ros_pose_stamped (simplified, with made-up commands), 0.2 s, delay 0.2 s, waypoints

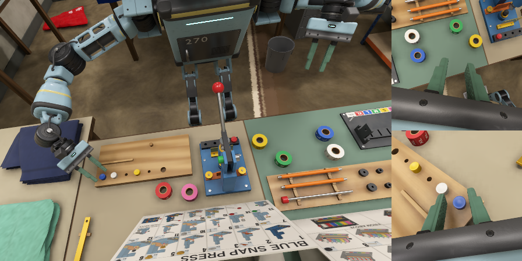R 593 -470 52, 49 58 -65, 76 -65 0, 34. L 448 274 282, 46 -24 -85, -46 -89 0, 28. Base. Camera 900 -88 734, -54 -2 -84, 10 99 -9
right_pose: {position: {x: 0.5928, y: -0.4704, z: 0.0525}, orientation: {x: -0.824, y: -0.381, z: -0.380, w: 0.178}}
right_gripper: {position: 0.0344}
left_pose: {position: {x: 0.4476, y: 0.2739, z: 0.2823}, orientation: {x: 0.934, y: -0.230, z: 0.264, w: 0.065}}
left_gripper: {position: 0.0282}
base: {forward: 0.0000, left: 0.0000, turn_left: 0.000}

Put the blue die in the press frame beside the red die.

right_pose: {position: {x: 0.5929, y: -0.4712, z: 0.0402}, orientation: {x: -0.826, y: -0.377, z: -0.381, w: 0.178}}
left_pose: {position: {x: 0.4475, y: 0.2748, z: 0.2826}, orientation: {x: 0.934, y: -0.230, z: 0.264, w: 0.065}}
base: {forward: 0.0009, left: 0.0000, turn_left: 0.000}
